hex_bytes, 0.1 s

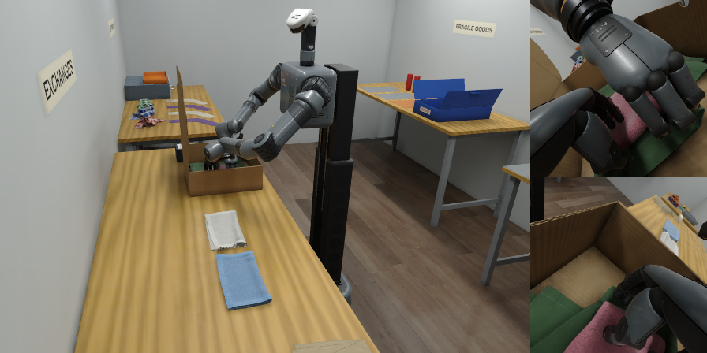R -153 814 1843, -4 99 12, 32 12 -94, 44, tips 17 17 124, 26 77 125, 6 77 125, -15 77 121. L -238 813 1809, -2 99 13, 27 13 -96, 44, tips 17 -16 123, 26 -77 124, 6 -77 124, -15 -77 121. Base. Camera 860, 1 41 91, 100 -1 0

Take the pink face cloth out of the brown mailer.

7FC7FE7FA8057FD7F28A080080080080080080080080080080080080080080080080080080089E800800800800800800800800800800800800800800800
